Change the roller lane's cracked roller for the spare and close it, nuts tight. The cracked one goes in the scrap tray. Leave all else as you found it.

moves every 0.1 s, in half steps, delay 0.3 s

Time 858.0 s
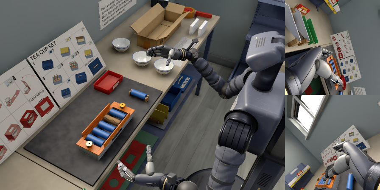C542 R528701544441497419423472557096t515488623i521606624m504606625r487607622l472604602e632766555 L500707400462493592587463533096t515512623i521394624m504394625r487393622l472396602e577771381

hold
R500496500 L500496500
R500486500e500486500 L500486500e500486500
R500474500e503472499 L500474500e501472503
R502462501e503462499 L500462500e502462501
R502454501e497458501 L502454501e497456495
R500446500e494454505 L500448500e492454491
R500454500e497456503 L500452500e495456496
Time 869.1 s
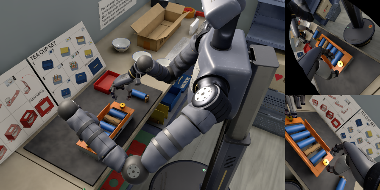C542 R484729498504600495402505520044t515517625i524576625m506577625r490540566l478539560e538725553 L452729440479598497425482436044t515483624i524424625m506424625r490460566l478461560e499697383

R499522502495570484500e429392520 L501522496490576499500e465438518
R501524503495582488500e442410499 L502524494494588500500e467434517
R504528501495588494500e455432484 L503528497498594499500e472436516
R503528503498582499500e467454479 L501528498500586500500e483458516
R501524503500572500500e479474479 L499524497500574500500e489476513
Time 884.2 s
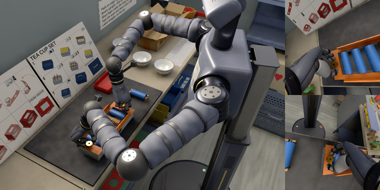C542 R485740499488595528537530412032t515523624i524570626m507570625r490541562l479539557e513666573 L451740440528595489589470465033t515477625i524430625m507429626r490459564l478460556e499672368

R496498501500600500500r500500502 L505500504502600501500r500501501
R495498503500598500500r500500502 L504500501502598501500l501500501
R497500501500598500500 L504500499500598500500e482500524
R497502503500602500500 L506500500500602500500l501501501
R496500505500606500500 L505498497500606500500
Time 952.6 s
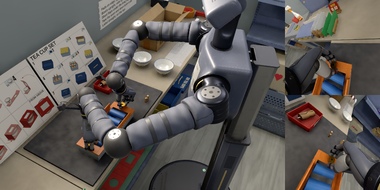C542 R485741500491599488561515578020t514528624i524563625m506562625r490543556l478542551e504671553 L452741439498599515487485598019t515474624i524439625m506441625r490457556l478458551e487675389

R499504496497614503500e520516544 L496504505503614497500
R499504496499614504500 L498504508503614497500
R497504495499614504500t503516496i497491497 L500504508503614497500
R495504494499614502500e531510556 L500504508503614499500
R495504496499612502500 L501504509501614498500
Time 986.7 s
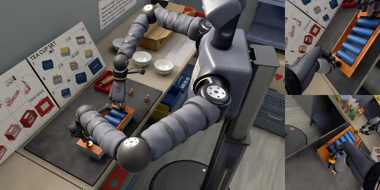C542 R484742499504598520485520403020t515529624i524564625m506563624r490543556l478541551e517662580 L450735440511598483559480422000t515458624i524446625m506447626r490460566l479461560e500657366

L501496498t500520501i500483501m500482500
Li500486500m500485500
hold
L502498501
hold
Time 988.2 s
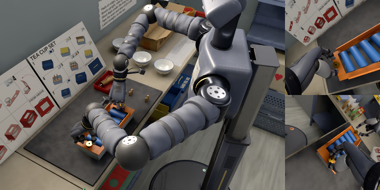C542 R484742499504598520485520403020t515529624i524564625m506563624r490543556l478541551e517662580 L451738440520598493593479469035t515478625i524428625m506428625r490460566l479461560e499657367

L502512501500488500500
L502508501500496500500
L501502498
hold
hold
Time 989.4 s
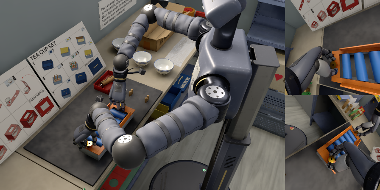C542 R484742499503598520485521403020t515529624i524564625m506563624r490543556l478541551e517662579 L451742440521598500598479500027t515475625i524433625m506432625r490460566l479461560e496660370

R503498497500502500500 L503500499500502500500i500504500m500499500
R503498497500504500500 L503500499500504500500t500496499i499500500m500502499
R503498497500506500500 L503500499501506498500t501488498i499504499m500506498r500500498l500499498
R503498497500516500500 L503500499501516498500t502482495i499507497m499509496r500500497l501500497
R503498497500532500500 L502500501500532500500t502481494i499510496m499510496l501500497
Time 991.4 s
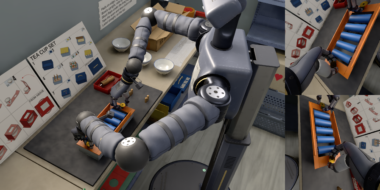C542 R485742499519598508409520464020t515529624i524563624m507565625r490543556l478541551e517666580 L451742440510598482549480415020t518473624i525438625m506439625r490457556l478458551e498659367

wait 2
R501498498500534500500 L503500499498534499500
R500498500500568500500e486514479 L504500499498568499500
R497500501500580500500t506520493m499493498 L505500497501580498500t494482495
R499500504500586500500 L505500497501586498500
R501500504500588500500t510520494i497492498m499491498e480526462 L505500497498588499500t492483495e480516529
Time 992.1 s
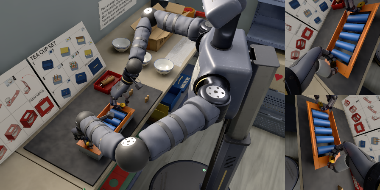C542 R485742499519598506406520474020t515529624i524563624m507565625r490543556l478541551e517667579 L451742440508598481540479411019t517473624i525438625m506438625r490457556l478458551e498659368

R501500504501588498500 L503502497498588499500
R501500504501588498500 L501502496501588498500t490483494
R503500505503584499500e487528462 L501500496501586498500e475506538
R504502508503558499500i498490497m500487496 L499500496498560499500
Rt502517494
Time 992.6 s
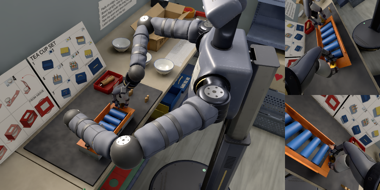C542 R485742499516598487420520556020t513530624i524563625m506567626r490543556l478541551e511675568 L452742440491598481457479412019t520472624i524438625m506438625r490457556l478458551e493665376

L498500499497506501500
R505502504501502498500t502519493i498492497
hold
Rt501516495i499493498m499490497 Lt489487496i498507498m501509497
R507500504t501507498i500497499m500496499 Lt495495499i499503499m501504499
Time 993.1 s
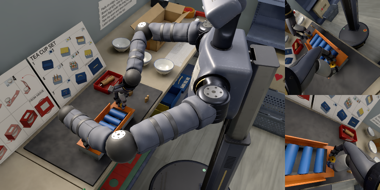C542 R484742499511598484443519580017t519531624i523561625m507566626r490543556l478541551e510678564 L452742440485598486430480431017t522470624i525439625m505438625r490457556l478458551e491665379

Rt501500500i500501500m500501500 L496498499t500501500i500499500m500499500
R505494504t500498500i500502500m500502500 L498494499t499502500i500498500m500498500
R503488503499498497500t499497500i499502500m500503500 L499488497t498503500i500498500m500497500
R504476501498490499500t499497500i499503500m500504500 L499474497500494500500t498504500i500497500m500497500
R508464500500480500500t498490500i500510500m500509499r500499502l500500502 L501462496500482500500t496510500i500488499m500489499r500502504l500501503
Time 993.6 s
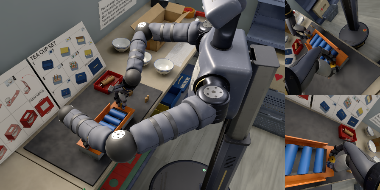C542 R485742499511598484444520580022t520529624i524564625m508568626r490543556l478541551e510678564 L452742440485598485430479432021t524472624i525436625m505436625r490457556l478458551e491665379

R512454502501464498500t498483500i500521500m499515499r500498506l500499503 L503454490500466500500t495518501i499478499m501479499
R514448502500450500500t497484500m499513499r500499505l501498506e509454532 L503448484500450500500t495515501i499482500r500502507l501502506
R516446503500438500500i500510500e515452538 L503446482500436500500t496509500i499491500m501491500r500500504l500500503e533466456
R520448502500426500500r500500502l500500503e522452545 L504448480500426500500r500500504l500500503e536466451
R522448503500422500500r500500502l500500502 L505448478500422500500i500501500e540468452
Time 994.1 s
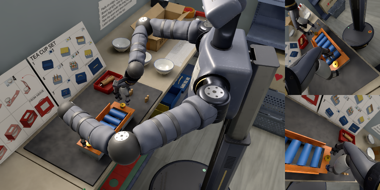C542 R487731500515598487425520563056t517513625i523584625m507583626r490541561l478540555e511670570 L452731438489598482449479416058t518489625i524415625m506416625r490459560l478460554e494660373

R524448505501424498500r500500502l500500502 L505448478500424500500t499501500r500500502l500500502
R522452505501430498500r500500502 L504452480500430500500r500500502
R518460503500438500500 L503460482500438500500l501500501
R512470502500454500500r500499501 L502470488501454498500r500501501l501501501
R508480500500472500500r500499501 L500480492501470498500
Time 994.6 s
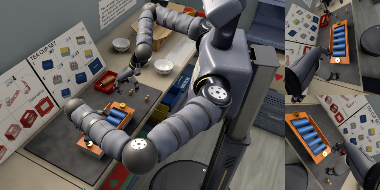C542 R492718501520598499402520505062t515508624i524586625m507586625r490541564l478540559e517660580 L454718432502598479510479403063t516492624i524415625m506414625r490459565l478460558e503653362

R504490501500486500500r500499501 L499490496500486500500
Rl500499501 L501498498500496500500
hold
hold
hold
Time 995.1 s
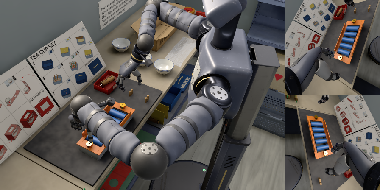C542 R495712502519598506405520475062t515508624i524586625m507586625r490540566l478540559e522656586 L454712430508598481540480410063t515492625i524415625m506414625r490460566l479461559e509650357

hold
hold
hold
hold
hold
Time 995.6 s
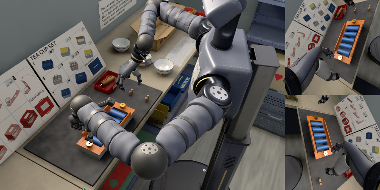C542 R495712502519598506405520475062t515508624i524586625m507586625r490540566l478539560e522656586 L455712430508598481540480410063t515492625i524415625m506414625r490460566l479461559e509650357

hold
hold
hold
hold
hold
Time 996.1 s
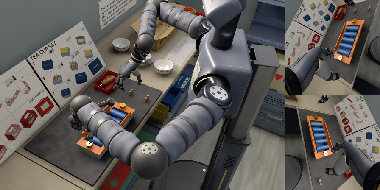C542 R495712502519598506405520475062t515508624i524586625m507586625r490540566l478539560e522656586 L455712430508598481540480410063t515492625i524415625m506414625r490460566l479461559e509650357

done
